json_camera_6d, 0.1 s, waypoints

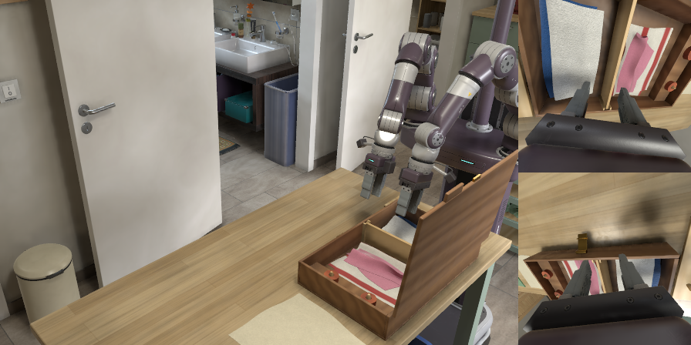R 341 62 1581, -19 94 29, 70 -7 72, 51. L 426 108 1501, -21 94 28, -70 6 -72, 51. Base. Camera 953, 0 -88 -47
{"right": {"position": [0.341, 0.062, 1.581], "rotation": [-0.692, -0.338, 0.638, 0.695, -0.073, 0.715], "gripper": 0.051}, "left": {"position": [0.426, 0.108, 1.501], "rotation": [0.688, 0.347, -0.638, -0.696, 0.063, -0.716], "gripper": 0.051}, "base": [0.000, 0.000, 0.000]}

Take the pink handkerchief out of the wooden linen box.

{"right": {"position": [0.341, 0.062, 1.581], "rotation": [-0.692, -0.337, 0.639, 0.696, -0.073, 0.715], "gripper": 0.051}, "left": {"position": [0.427, 0.107, 1.501], "rotation": [0.686, 0.346, -0.640, -0.698, 0.066, -0.713], "gripper": 0.051}, "base": [0.002, 0.072, 0.001]}
